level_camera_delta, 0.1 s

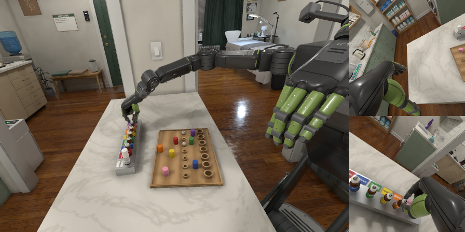R -229 416 749, -4 100 0, -100 -4 3, 3, tips 15 35 124, 16 61 125, 7 44 64, -11 42 58, -22 41 52. L 205 176 270, 0 100 0, 91 0 41, 96, tips 15 12 123, 21 -106 124, 4 -106 125, -13 -107 122, -28 -104 102. Base. Camera 511, -3 48 88, 100 6 0

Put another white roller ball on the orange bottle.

R500505499500500500497t501507498i501495499m500500500r500500500l500500500 L500500500 B500500500
